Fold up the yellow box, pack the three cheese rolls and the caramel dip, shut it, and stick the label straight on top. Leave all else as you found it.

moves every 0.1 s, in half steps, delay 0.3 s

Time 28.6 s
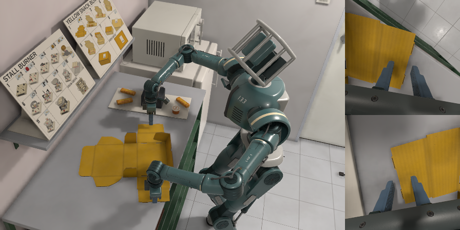C541 R485826613501599486509486401034e530753677 L494825487499599514508514401035e565758454

R501522492 L499522508
R502516490 L499510508
R501514485 L499510515
R502514482 L499510519
R502512477 L499508521
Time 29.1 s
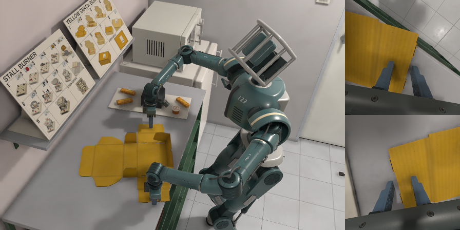C541 R485830612501599487508486401035e529754675 L494829488499599514508514401035e563759455

R502504477 L498500516
R503496480 L500492513
R502484488 L498480510
R503472486 L500470513
R503462480 L499462519
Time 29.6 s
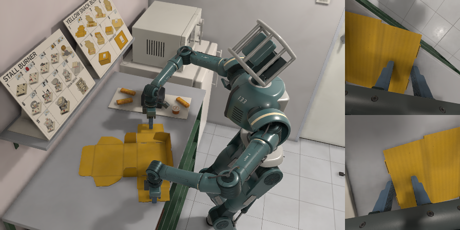C541 R485830610501599489508488401035e528754674 L494829490499599512509512401035e562759456

R502458471 L498458529
R503454456500500500500 L497456544500502500500
R504456442504500501500 L496458556496502501500
R507470428506498500500 L496472569492502499497
R507488424508498501500 L495488573490502498500
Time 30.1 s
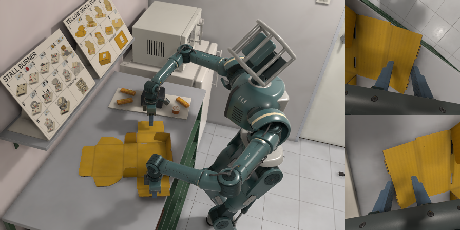C541 R485822608501599488508488401036e528751674 L493820492499599512509512401036e562757456

R506506432509498499500 L495504566490502498500
R505516446509498499500 L496514552490500498500
R504520472 L498516529
R502514490 L499512508
R500492513496500499500e508490518 L500492487504500499500
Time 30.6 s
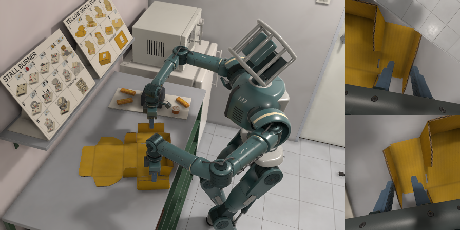C541 R486814593500600498508498400034e521747661 L492813507499600501508501400034e554752463

R498470523492504499506 L502472482511500500495e516486480
R489456513494522500500 L502456511516500502500
R480456497498542499511 L502454552523500502492
R470474483501556498500 L503472586527502501500
R466488477501564496508 L501488603532500501492
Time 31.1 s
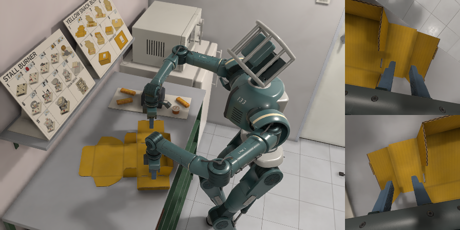C541 R486812593500600498507498400037e520745660 L492811507500600502509502400029e553751463

R468496476503568497500 L502494611533500502500
R468496476503570497507 L501494613535500502495
R466496477503570499500 L502496611535500504500
R467496475503568499508 L503502608533500504494
R467496475503568499500 L505516604527500501500
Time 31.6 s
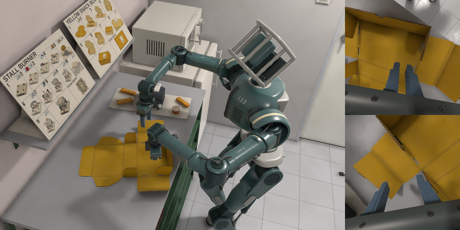C541 R478805588501600499454499411060e518742654 L492804531498596529508529405008e551753466

R468498476501568498508 L504534595521500501500
R466500477501568498500 L505554580515500501500e485534535
R464508476503566499505 L507568569
R465532479503556499500 L506566549
R466558483501544498500 L504554536
